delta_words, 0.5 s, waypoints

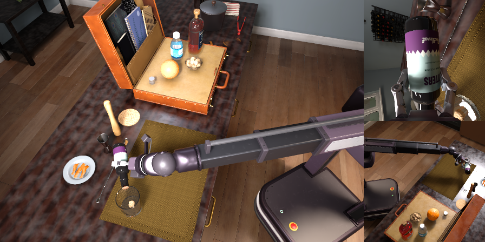R -218 772 412, -82 51 24, 56 81 19, 45. Camera 895, -1 79 62, 100 1 0

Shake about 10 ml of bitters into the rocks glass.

R left 7 up 39 near 31 tipaway 43 ccw 2 tipright 7 close 10
